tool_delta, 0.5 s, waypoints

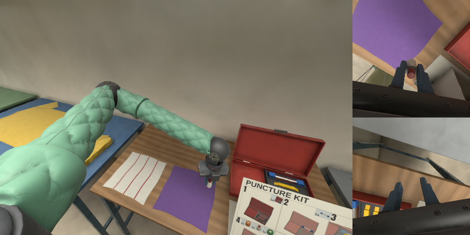R 783 665 225, 0 100 0, 16 0 -99, 38. L 148 584 348, 0 100 0, 100 0 5, 22. Base. Camera 758, 0 56 83, 100 0 0

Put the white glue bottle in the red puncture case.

R500500500 L527590431500500512478 B500500500
